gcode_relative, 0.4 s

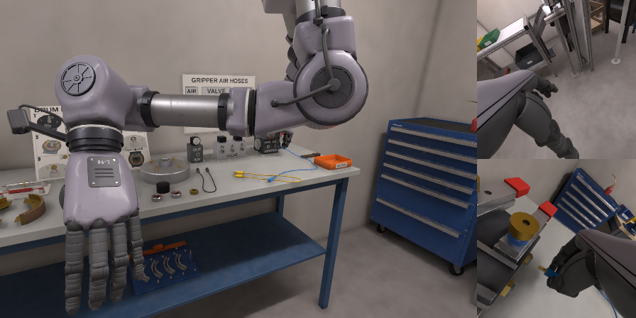R -71 -689 914, 0 0 -100, -85 -52 0, 8, tips 14 33 124, 21 56 126, 5 56 125, -12 43 56, -28 40 50. L 285 451 1049, 21 0 -98, 58 -80 13, 96, tips 15 12 123, 26 -105 124, 5 -106 125, -16 -106 122, -40 -102 103. Base. Camera 79 724 1281, 5 -95 -30, -100 -6 3

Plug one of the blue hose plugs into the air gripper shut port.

T1 G91 G1 X5.2 Y-8.9 Z-0.3 A0.1 B-0.1 C-1.0 S0.0
